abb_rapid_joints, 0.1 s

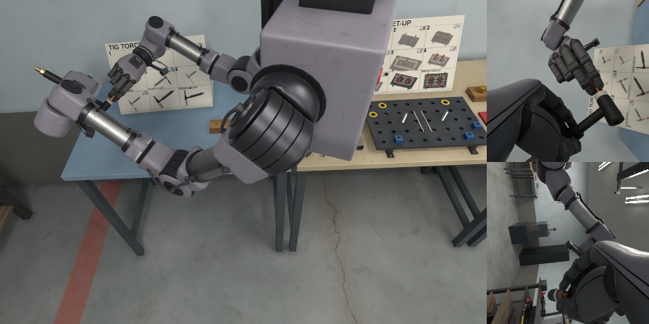R joints 38 -1 78 80 -89 -112, 627 -12 1206, 51 71 -49, -54 71 45, 9, tips 14 35 124, 22 61 125, 5 57 125, -12 43 56, -28 41 51. L joints 38 -7 89 53 -77 -93, 682 42 1241, 71 -37 -60, 16 91 -37, 14, tips 15 -30 124, 22 -60 125, 5 -60 125, -12 -59 122, -30 -55 109. Torso joints 642. Base. Camera -70 531 1803, 29 -56 -78, -92 -38 -7
T_ROB_R: MoveAbsJ [38.3,-1.2,77.8,80.5,-88.8,-111.8], vmax, fine, tool0;
T_ROB_R: g_MoveTo 8.5;
T_ROB_R: Set_thumb [14.3,35.0,124.3];
T_ROB_R: Set_index [21.6,60.5,125.1];
T_ROB_R: Set_middle [5.0,56.5,125.0];
T_ROB_R: Set_ring [-11.8,43.0,56.0];
T_ROB_R: Set_little [-27.8,40.6,51.4];
T_ROB_L: MoveAbsJ [37.7,-6.6,89.2,53.4,-76.8,-93.1], vmax, fine, tool0;
T_ROB_L: g_MoveTo 14.4;
T_ROB_L: Set_thumb [15.5,-30.4,123.9];
T_ROB_L: Set_index [21.6,-59.9,125.3];
T_ROB_L: Set_middle [5.0,-59.8,125.1];
T_ROB_L: Set_ring [-11.8,-59.0,121.6];
T_ROB_L: Set_little [-29.8,-55.2,109.3];
Set_torso [641.7];
Set_base [0.0,0.0,0.0];

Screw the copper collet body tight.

T_ROB_R: MoveAbsJ [37.9,-0.6,78.7,81.1,-88.9,-111.6], vmax, fine, tool0;
T_ROB_R: g_MoveTo 27.0;
T_ROB_R: Set_thumb [15.3,25.0,124.3];
T_ROB_R: Set_index [22.6,67.9,125.2];
T_ROB_R: Set_middle [5.0,69.5,125.0];
T_ROB_R: Set_ring [-11.8,40.0,62.0];
T_ROB_R: Set_little [-26.8,38.6,56.4];
T_ROB_L: MoveAbsJ [37.7,-6.6,89.2,53.4,-76.7,-93.0], vmax, fine, tool0;
T_ROB_L: g_MoveTo 0.0;
T_ROB_L: Set_thumb [21.2,-69.3,104.9];
T_ROB_L: Set_index [19.6,-38.8,116.2];
T_ROB_L: Set_middle [5.0,-49.4,120.9];
T_ROB_L: Set_ring [-12.9,-54.4,119.8];
T_ROB_L: Set_little [-30.2,-55.0,109.3];
